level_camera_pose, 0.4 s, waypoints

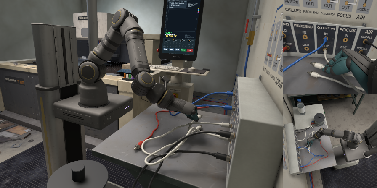R 188 258 584, 54 74 39, 67 -11 -73, 0, tips 16 30 105, 14 44 106, 5 38 55. Base. Camera 318, 1 28 96, 100 -3 0
R547564396554574539567489427000t500500500i500500500m500500500 B500500500

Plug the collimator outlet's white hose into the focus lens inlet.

R547559390563577509527489404000t497509497i501491497
